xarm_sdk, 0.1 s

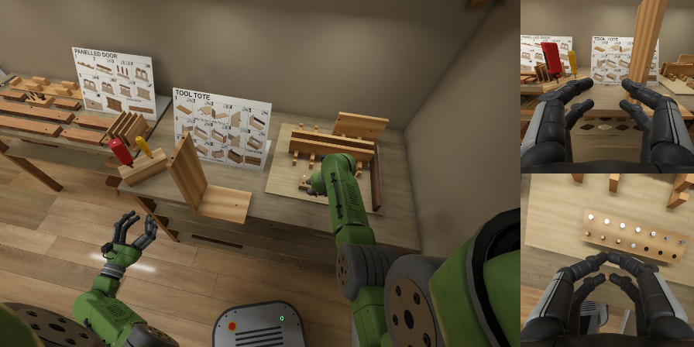R 525 -286 876, 28 -3 -96, -8 -100 0, 0, tips 18 -6 146, 18 7 146, -18 10 146, -18 -10 146. L 456 331 939, 94 -35 -2, -35 -94 1, 40, tips 19 28 146, 18 -28 147, -18 -28 146, -18 28 147. Base. Camera 102 -9 1663, 55 -7 -83, -13 -99 0
right.set_servo_cartesian([524.7, -285.7, 876.2, 179.7, -16.6, -4.7])
right.set_gripper_position(0)
right.move_thumb(18.5, -6.0, 146.2)
right.move_index(18.4, 7.1, 145.8)
right.move_middle(-18.4, 10.0, 146.0)
right.move_ring(-18.4, -10.2, 146.0)
left.set_servo_cartesian([455.6, 330.6, 939.5, 165.1, -88.8, -5.6])
left.set_gripper_position(268)
left.move_thumb(18.7, 27.8, 146.4)
left.move_index(18.4, -28.0, 146.8)
left.move_middle(-18.4, -28.4, 146.5)
left.move_ring(-18.4, 27.8, 146.8)
base.move(0.0, 0.0, 0.0)

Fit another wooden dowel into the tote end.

right.set_servo_cartesian([524.6, -233.9, 871.4, 179.8, -16.0, -3.7])
right.set_gripper_position(1)
right.move_thumb(18.5, -3.9, 145.2)
right.move_index(18.4, 3.7, 144.3)
right.move_middle(-18.4, 5.4, 144.2)
right.move_ring(-18.4, -5.5, 144.2)
left.set_servo_cartesian([455.8, 330.3, 939.4, 167.2, -88.8, -7.7])
left.set_gripper_position(272)
left.move_thumb(19.0, 28.4, 146.9)
left.move_index(18.4, -27.8, 146.9)
left.move_middle(-18.4, -28.3, 146.5)
